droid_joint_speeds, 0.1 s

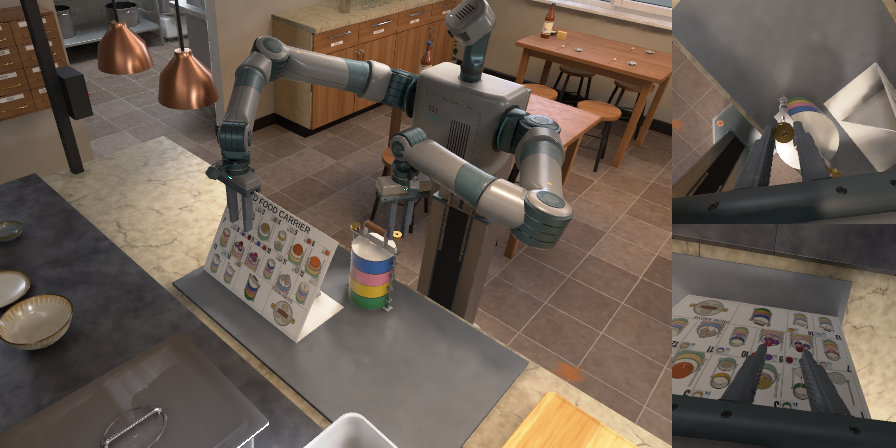R joints 111 32 -123 81 -68 73 39, 704 -259 250, 0 0 -100, 1 -100 0, 49. L joints 93 31 -82 124 -83 97 152, 470 97 286, 0 1 -100, 85 -52 0, 28. Torso joints 826. Base. Camera 1393 709 1102, -60 -54 -59, -69 72 4

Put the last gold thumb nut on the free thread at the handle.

[0.00, 0.01, 0.00, 0.00, 0.00, 0.00, 0.00, 0.62, 0.00, -0.01, 0.00, 0.01, 0.00, 0.00, 0.01, 0.86, 0.000, 0.000, 0.000, 0.00]
